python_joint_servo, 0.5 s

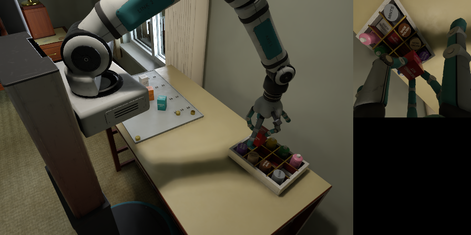R joints 29 51 93 1 36 -116, 556 -269 175, -1 1 -100, 6 100 1, 43, tips 0 -31 147, 107 -35 134, 17 23 147, -17 23 147, -114 -37 128. Torso joints 899. Base. Camera -123 -594 799, 48 60 -64, 78 -62 0
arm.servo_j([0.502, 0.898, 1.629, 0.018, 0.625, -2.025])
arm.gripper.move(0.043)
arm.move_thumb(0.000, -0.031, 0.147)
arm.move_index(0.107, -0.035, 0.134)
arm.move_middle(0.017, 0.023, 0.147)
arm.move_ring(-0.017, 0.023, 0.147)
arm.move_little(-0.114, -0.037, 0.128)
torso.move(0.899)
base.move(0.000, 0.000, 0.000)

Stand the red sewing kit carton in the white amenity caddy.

arm.servo_j([0.591, 1.030, 1.358, 0.006, 0.755, -2.153])
arm.gripper.move(0.028)
arm.move_thumb(0.000, -0.021, 0.143)
arm.move_index(0.111, -0.036, 0.131)
arm.move_middle(0.013, 0.015, 0.144)
arm.move_ring(-0.013, 0.016, 0.145)
